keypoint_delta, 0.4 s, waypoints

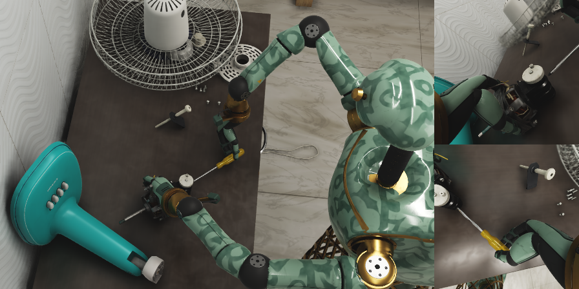R 87 1576 888, 27 69 -67, -45 71 54, 10, tips 14 26 104, 19 49 106, 5 49 105. L -88 1567 762, -12 99 12, 61 17 -78, 71, tips 4 1 104, 19 -84 106, 3 -81 105. Camera 1615, 3 86 50, 100 -3 0

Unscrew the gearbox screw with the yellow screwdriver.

R494497495495508506504494495t502518494i498486494m499495498 L500504501493498512511503489t511452490i498531502m500517499
